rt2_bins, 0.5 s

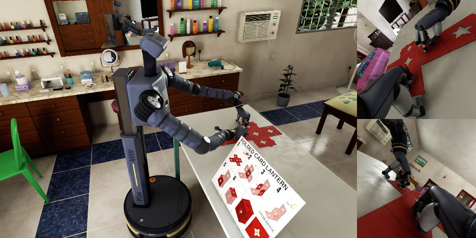R 615 158 10, 48 40 -78, 60 50 62, 0, tips 21 44 80, 17 49 125, 6 44 74, -10 40 66, -22 39 59. L 626 302 -3, 2 -3 -100, -58 82 -4, 27, tips 16 -17 106, 16 -76 107, 6 -43 74, -10 -40 66, -22 -39 60. Base. Camera 331 -1147 917, -11 85 -52, 99 10 -3

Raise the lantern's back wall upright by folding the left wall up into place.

0 128 128 128 128 128 128 255 128 128 128 128 129 128 128 128 128 128 128 128 128 128 128 131 122 135 120 124 128 181 128 128 128 127 127 128 128 128 128 128 128 128 128 128 128 128 128 128
